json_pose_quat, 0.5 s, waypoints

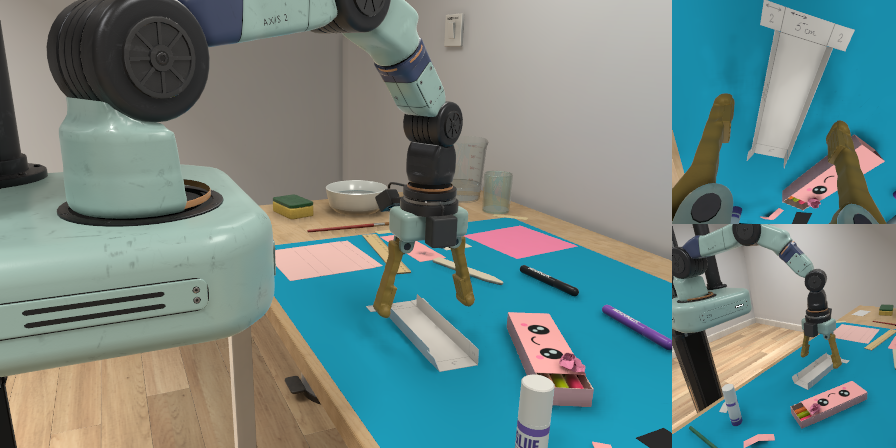R 394 156 46, 0 0 -100, 100 -6 0, 100. Camera 43 -448 353, 34 90 -29, 93 -36 0
{"arm": {"position": [0.394, 0.156, 0.046], "rotation": [0.002, -0.730, -0.684, -0.001], "gripper": 0.100}}

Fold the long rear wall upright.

{"arm": {"position": [0.394, 0.156, 0.115], "rotation": [0.001, -0.733, -0.681, 0.003]}}
